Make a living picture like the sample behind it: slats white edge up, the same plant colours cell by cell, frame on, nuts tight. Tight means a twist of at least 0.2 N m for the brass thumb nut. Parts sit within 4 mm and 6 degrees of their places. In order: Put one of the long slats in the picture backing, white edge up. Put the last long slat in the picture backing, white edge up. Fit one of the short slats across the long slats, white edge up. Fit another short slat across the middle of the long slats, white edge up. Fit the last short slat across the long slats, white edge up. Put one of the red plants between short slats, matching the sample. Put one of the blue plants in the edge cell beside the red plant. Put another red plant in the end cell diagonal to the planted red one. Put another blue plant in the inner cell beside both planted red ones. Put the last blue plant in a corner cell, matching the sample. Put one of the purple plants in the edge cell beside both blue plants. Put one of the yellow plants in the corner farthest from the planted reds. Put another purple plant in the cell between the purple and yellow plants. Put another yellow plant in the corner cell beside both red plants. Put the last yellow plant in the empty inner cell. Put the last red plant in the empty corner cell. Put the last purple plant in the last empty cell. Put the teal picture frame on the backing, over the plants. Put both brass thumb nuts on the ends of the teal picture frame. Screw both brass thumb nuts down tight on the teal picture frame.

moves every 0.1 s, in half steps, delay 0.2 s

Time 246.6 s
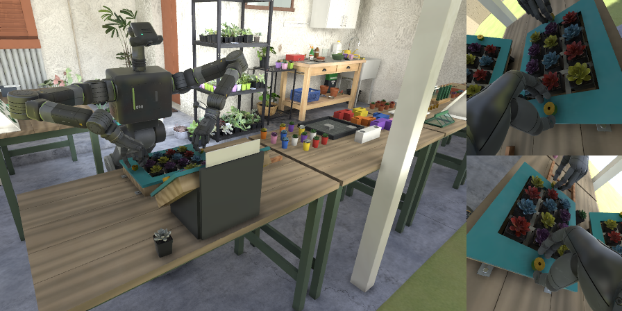C525 R400633521500600500585500552030t515524624i524569625m507569625r490540566l478539560e306576520 L462633567500600500544500590030t514476625i524431625m506430625r490460566l478461559e499541649

R500498503500458500500 L498500504501458502500e512516508
R500498503498452501500 L498498501500450500500e536560520
R502500503498450501500 L503498500500448500500e539574517
R501498502500448500500 L504496499499446498500
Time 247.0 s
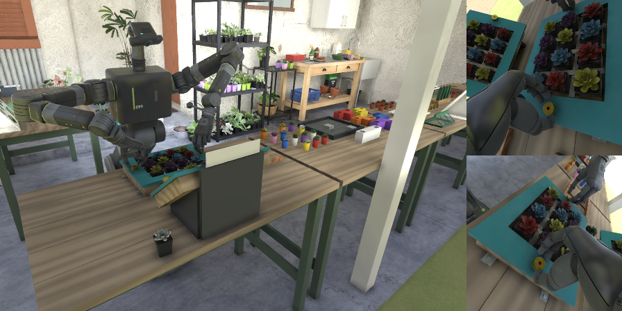C525 R400633520501600500568499573030t515524624i524569625m507569625r490540566l478539560e313576518 L462633568500600501519499598030t514476625i524431625m506430625r490460566l478461559e499542649

R500498503500432500500 L501496502499430498500
R498498501498410501500e584498484 L497498500499408498500
R500498503498392501500 L497498500498392501500
R500498500500386500500e601484491 L500498500498386501500e463498396
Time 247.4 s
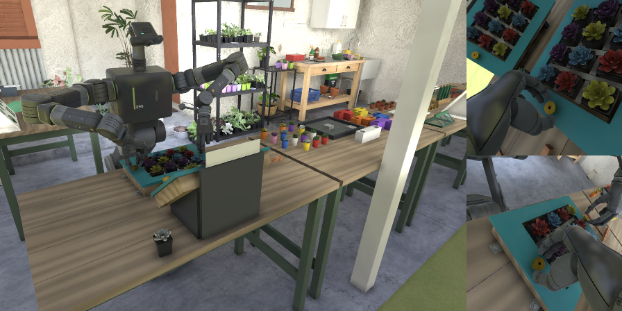C525 R400633521500600500539500592030t515524624i524569625m507569625r490540566l478539560e320577516 L463633568500600501483499599030t514476625i524431625m506430625r490460566l478461559e502549648

R500498503500386500500 L500498503500384500500
R500496503498384501500e585474504 L498498504502382499500e445500396
R500498503498382501500e576456508 L498500504502382499500
R500498500498384501500e566448512 L498500504502384499500
